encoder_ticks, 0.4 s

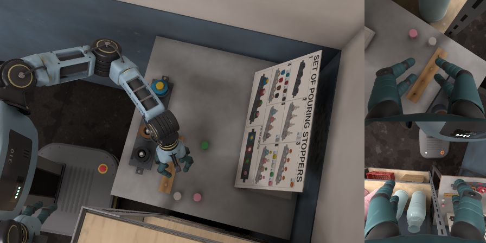R joints 107 42 -54 132 -46 113 -167, 234 -134 348, 0 0 -100, 0 100 0, 112, tips 19 -66 131, 19 66 131, -19 66 131, -19 -66 131. L joints 49 38 -49 101 -113 83 -105, 519 108 91, 19 -37 -91, -89 -46 1, 37, tips 19 27 131, 19 -27 131, -19 -26 131, -19 27 131. Torso joints 686. Base. Camera 573 -37 1295, -5 24 -97, 99 16 -1
3260,2529,1432,3553,1523,3334,153,112,19,-66,131,19,66,131,-19,66,131,-19,-66,131,2606,2482,1492,3197,767,2989,853,37,19,27,131,19,-27,131,-19,-26,131,-19,27,131,686,0,0,2048

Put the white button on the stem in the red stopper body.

3260,2529,1433,3554,1523,3333,154,112,19,-66,131,19,66,131,-19,66,131,-19,-66,131,2655,2299,1405,3042,676,2942,894,37,19,27,131,19,-27,131,-19,-26,130,-19,28,132,686,0,0,2048
